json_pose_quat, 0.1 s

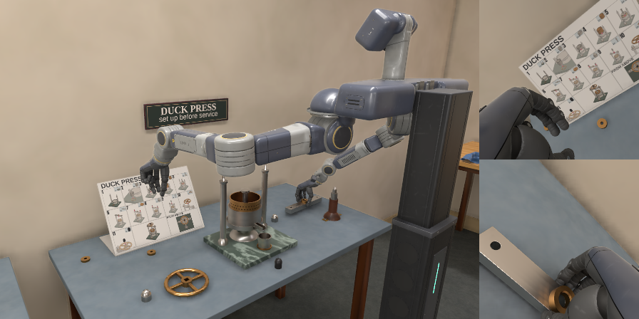R 579 -297 31, 0 0 -100, 98 21 0, 29, tips 18 24 125, 18 69 125, 3 68 125, -12 66 122, -28 64 109. L 533 503 294, -1 1 -100, -100 -5 1, 23, tips 15 -28 124, 24 -66 125, 7 -66 125, -10 -40 66, -22 -39 59. Base. Camera -512 1008 740, 74 -61 -28, -63 -78 2
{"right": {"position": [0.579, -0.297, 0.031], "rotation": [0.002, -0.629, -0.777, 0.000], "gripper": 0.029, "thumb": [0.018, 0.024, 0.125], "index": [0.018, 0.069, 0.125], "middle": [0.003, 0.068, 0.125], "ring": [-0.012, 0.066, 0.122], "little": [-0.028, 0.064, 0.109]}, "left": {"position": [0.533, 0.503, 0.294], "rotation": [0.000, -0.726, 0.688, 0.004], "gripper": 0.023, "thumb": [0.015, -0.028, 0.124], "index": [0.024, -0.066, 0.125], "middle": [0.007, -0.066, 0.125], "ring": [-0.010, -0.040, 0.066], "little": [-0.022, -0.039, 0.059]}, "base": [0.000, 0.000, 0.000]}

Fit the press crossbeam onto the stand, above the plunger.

{"right": {"position": [0.574, -0.284, 0.084], "rotation": [0.003, -0.626, -0.780, 0.000], "gripper": 0.015, "thumb": [0.020, 0.068, 0.104], "index": [0.020, 0.043, 0.116], "middle": [0.004, 0.054, 0.120], "ring": [-0.012, 0.061, 0.120], "little": [-0.028, 0.065, 0.109]}, "left": {"position": [0.532, 0.503, 0.295], "rotation": [0.001, -0.726, 0.688, 0.003], "thumb": [0.015, -0.027, 0.124], "ring": [-0.010, -0.040, 0.065], "little": [-0.021, -0.039, 0.059]}}
